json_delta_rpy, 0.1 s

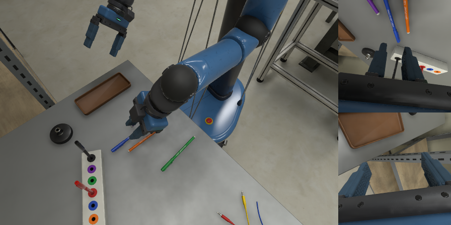R 506 -69 107, 72 25 -64, 67 -4 74, 94. L 570 246 97, 46 -25 -85, 28 95 -13, 30. Camera 644 517 651, -29 -40 -87, -82 58 0

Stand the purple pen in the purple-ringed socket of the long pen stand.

{"left": {"position": {"x": -6.7, "y": -4.7, "z": -0.8}, "rotation": {"roll": 4.8, "pitch": -1.3, "yaw": -5.8}}}
